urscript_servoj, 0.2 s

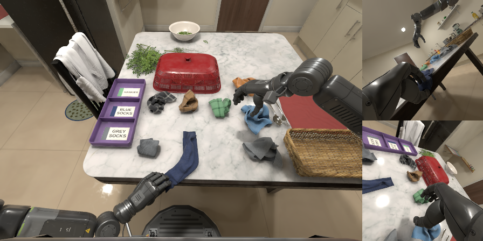R joints 52 60 -48 114 69 -67 11, 463 -232 208, 0 0 -100, 82 57 0, 57, tips 15 11 124, 21 82 125, 4 83 125, -13 83 122, -27 85 109. L joints 27 51 -106 109 -100 -50 132, 243 61 0, 50 -54 -67, -46 49 -74, 22, tips 15 -28 124, 21 -64 125, 4 -65 125, -13 -64 122, -28 -66 110. Torso joints 321. Base. Head 0 52. Camera 76 0 644, 60 0 -80, 0 -100 0
servoj([0.9116, 1.0444, -0.8444, 1.9811, 1.1981, -1.1619, 0.1858]) # right
rq_move(105) # right
set_thumb([0.015, 0.011, 0.124]) # right
set_index([0.021, 0.082, 0.125]) # right
set_middle([0.004, 0.083, 0.125]) # right
set_ring([-0.013, 0.083, 0.122]) # right
set_little([-0.027, 0.085, 0.109]) # right
servoj([0.4698, 0.8960, -1.8486, 1.9074, -1.7384, -0.8747, 2.2975]) # left
rq_move(196) # left
set_thumb([0.015, -0.028, 0.124]) # left
set_index([0.021, -0.064, 0.125]) # left
set_middle([0.004, -0.065, 0.125]) # left
set_ring([-0.013, -0.064, 0.122]) # left
set_little([-0.028, -0.066, 0.110]) # left
set_torso([0.321])
set_base([0.000, 0.000, 0.0000])
set_head([0.0008, 0.9063])

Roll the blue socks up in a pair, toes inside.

rq_move(106) # right
set_ring([-0.012, 0.083, 0.122]) # right
set_little([-0.028, 0.084, 0.109]) # right
servoj([0.4727, 0.8959, -1.8455, 1.9119, -1.7373, -0.8731, 2.2968]) # left
rq_move(218) # left
set_thumb([0.015, -0.032, 0.124]) # left
set_index([0.021, -0.060, 0.125]) # left
set_middle([0.004, -0.060, 0.125]) # left
set_ring([-0.013, -0.061, 0.122]) # left
set_little([-0.027, -0.062, 0.110]) # left
set_base([0.000, 0.000, 0.0001])
set_head([-0.0015, 0.9043])
